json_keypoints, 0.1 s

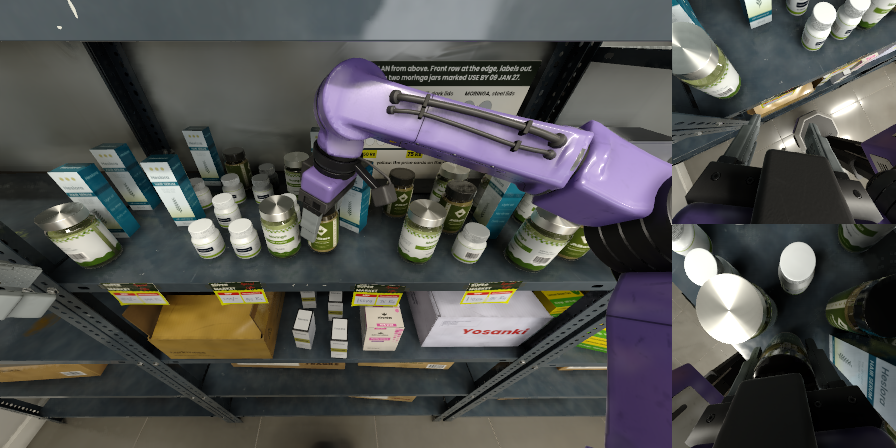R 454 30 1289, 13 22 -97, 87 -50 0, 59. L 302 397 1302, 43 -30 -85, -57 -82 0, 65. Base. Head 0 40. Camera 135 0 1552, 77 0 -64, 0 -100 0
{"right": {"points": [438.7, 3.1, 1404.5, 419.5, 49.8, 1288.7, 488.2, 10.4, 1288.5]}, "left": {"points": [250.1, 433.6, 1403.4, 277.7, 362.4, 1301.7, 326.0, 431.8, 1301.3]}, "base": [0.0, 0.0, 0.000], "head": [0.000, 0.698]}

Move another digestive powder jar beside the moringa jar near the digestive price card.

{"right": {"points": [438.8, 2.1, 1407.2, 422.3, 47.5, 1291.3, 485.9, 11.0, 1291.2]}, "left": {"points": [250.2, 433.6, 1403.5, 277.7, 362.3, 1301.7, 326.0, 431.7, 1301.3]}, "base": [0.1, 0.0, 0.000]}
